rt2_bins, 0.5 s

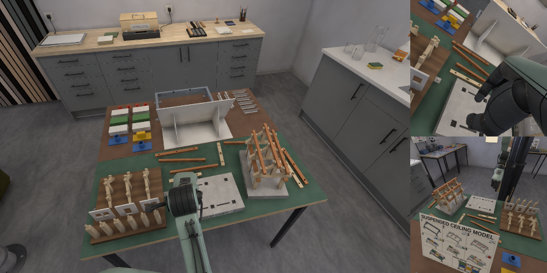R 293 370 166, 3 1 -100, 66 75 3, 13, tips 20 33 149, 21 79 150, 8 53 90, -14 49 80. Base. Head 44 45. Camera 88 57 863, 50 49 -71, 70 -71 0

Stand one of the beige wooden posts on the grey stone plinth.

0 64 168 113 128 130 147 225 128 128 128 128 128 128 128 128 128 128 128 128 128 128 128 128 128
